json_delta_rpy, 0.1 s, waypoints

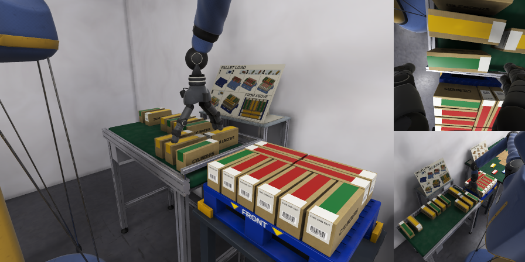R 352 -570 128, 0 0 -100, 92 -40 0, 152, tips 0 -107 167, 15 106 168, -15 106 168. Base. Camera -343 -879 372, 87 39 -30, 41 -91 -2

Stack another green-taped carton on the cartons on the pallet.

{"arm": {"position": {"x": -0.5, "y": 1.0, "z": -18.9}, "rotation": {"roll": -0.1, "pitch": -0.5, "yaw": 0.0}, "thumb": {"thumb_x": 0.0, "thumb_y": -0.1, "thumb_z": -0.4}, "index": {"index_x": 0.0, "index_y": -0.1, "index_z": 0.1}, "middle": {"middle_x": 0.0, "middle_y": 0.1, "middle_z": -0.1}}, "base": {"forward": 0.0, "left": -0.1, "turn_left": 0.0}}
